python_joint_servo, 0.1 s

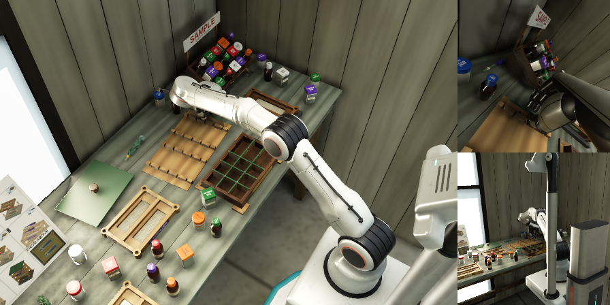R joints 11 52 57 -66 76 69, 789 -277 52, 0 -7 -100, 11 -99 7, 13, tips 21 50 176, 33 84 178, 9 84 178, -14 57 94, -31 56 84. Torso joints 447. Base. Camera 60 653 1288, 35 -52 -78, -83 -55 -1
arm.servo_j([0.185, 0.909, 1.001, -1.145, 1.334, 1.209])
arm.gripper.move(0.013)
arm.move_thumb(0.021, 0.050, 0.176)
arm.move_index(0.033, 0.084, 0.178)
arm.move_middle(0.009, 0.084, 0.178)
arm.move_ring(-0.014, 0.057, 0.094)
arm.move_little(-0.031, 0.056, 0.084)
torso.move(0.447)
base.move(0.000, 0.000, 0.000)

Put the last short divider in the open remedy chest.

arm.servo_j([0.185, 0.912, 1.012, -1.146, 1.321, 1.226])
arm.move_thumb(0.021, 0.049, 0.176)
arm.move_little(-0.030, 0.055, 0.084)
